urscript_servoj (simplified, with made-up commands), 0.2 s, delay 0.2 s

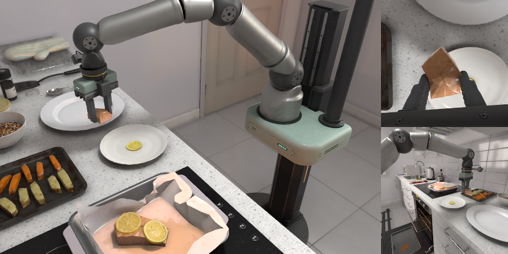R joints 5 42 -14 62 10 76 59, 664 -139 1022, 0 0 -100, -97 -23 0, 42. Torso joints 488. Base. Camera 949 683 1538, -49 -67 -56, -81 59 1
servoj([0.0907, 0.7401, -0.2420, 1.0891, 0.1671, 1.3307, 1.0245])
rq_move(157)
set_torso([0.488])
set_base([0.000, 0.000, 0.0000])

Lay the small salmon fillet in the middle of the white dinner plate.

servoj([0.2369, 0.8085, -0.2451, 1.0076, 0.1796, 1.3435, 0.8870])
rq_move(159)
